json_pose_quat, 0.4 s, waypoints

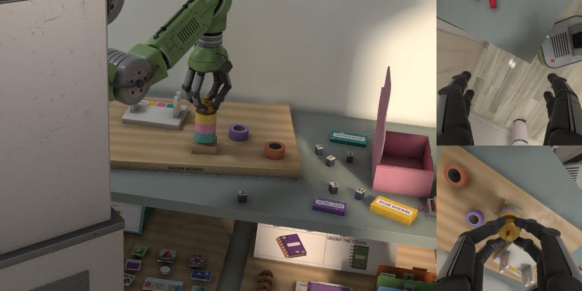R 206 -565 968, 1 -1 -100, 4 100 -1, 13, tips 20 -13 145, 18 16 145, -18 14 145, -18 -14 145. L 527 -23 986, 5 -13 -99, -93 35 -9, 126, tips 18 74 147, 18 -74 147, -18 -74 147, -18 74 147. Base. Camera -1071 347 1707, 70 -53 -48, -57 -82 6
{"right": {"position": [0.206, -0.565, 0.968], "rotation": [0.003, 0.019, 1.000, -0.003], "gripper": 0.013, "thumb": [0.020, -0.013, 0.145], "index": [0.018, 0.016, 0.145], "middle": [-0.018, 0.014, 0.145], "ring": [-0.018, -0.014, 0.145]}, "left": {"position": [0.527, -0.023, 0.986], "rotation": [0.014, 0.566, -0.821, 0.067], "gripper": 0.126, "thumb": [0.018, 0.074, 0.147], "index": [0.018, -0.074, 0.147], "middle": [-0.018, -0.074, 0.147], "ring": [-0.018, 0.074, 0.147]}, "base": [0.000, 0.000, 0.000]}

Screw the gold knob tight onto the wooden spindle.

{"right": {"position": [0.206, -0.564, 0.959], "rotation": [-0.001, 0.450, 0.893, 0.000], "gripper": 0.000, "thumb": [0.019, 0.012, 0.132], "index": [0.018, -0.020, 0.124], "middle": [-0.018, -0.019, 0.125], "ring": [-0.018, 0.021, 0.124]}, "left": {"position": [0.527, -0.025, 0.986]}}
